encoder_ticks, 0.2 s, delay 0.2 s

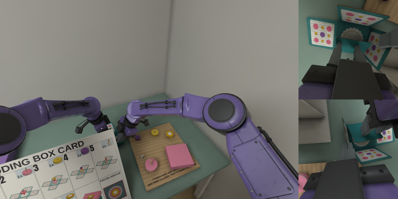R joints 110 3 45 69 -10 -49 -72, 571 71 76, 1 48 -88, 91 36 21, 1. L joints 119 5 19 69 2 -55 -41, 626 140 60, 7 -17 -98, -93 -37 -1, 34. Torso joints 711. Base. Camera 136 -13 641, 79 -12 -60, -15 -99 0
3298,2077,2565,2836,1931,1495,1232,1,3398,2103,2264,2832,2070,1426,1577,34,711,0,0,2048

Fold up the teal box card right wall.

3297,2076,2564,2834,1931,1494,1233,0,3453,2095,2258,2837,2086,1350,1619,34,710,0,0,2048
